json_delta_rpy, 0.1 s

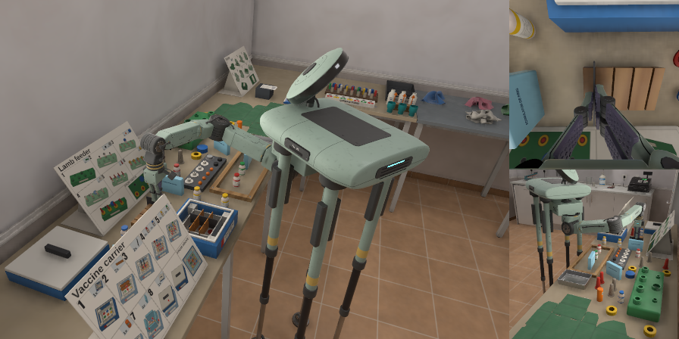R 415 503 65, 0 0 -100, -61 79 0, 2. Base. Camera -730 871 949, 68 -50 -53, -55 -83 7

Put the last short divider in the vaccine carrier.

{"arm": {"position": {"x": 0.0, "y": 0.0, "z": 2.8}, "grip": 0.00}}
